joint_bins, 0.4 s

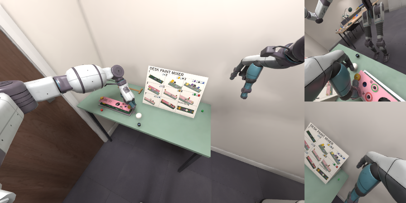R joints 77 67 -35 128 -118 91 -132, 621 -318 354, 0 0 -100, 100 -1 0, 80, tips 21 -12 152, 22 122 154, 9 54 93. L joints 92 52 -85 89 115 -80 -96, 645 254 63, 1 0 -100, 59 81 1, 20, tips 24 -30 133, 25 -87 135, 9 -54 92. Torso joints 483. Base. Head 9 48. Camera 192 13 646, 67 11 -74, 16 -99 0

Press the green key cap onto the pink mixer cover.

101 118 109 119 83 108 148 124 128 136 129 128 117 127 128 128 128 144 143 143 132 160 129 151 44 128 128 128 128 128 128 128 128 128 127 128 128 128 128 128
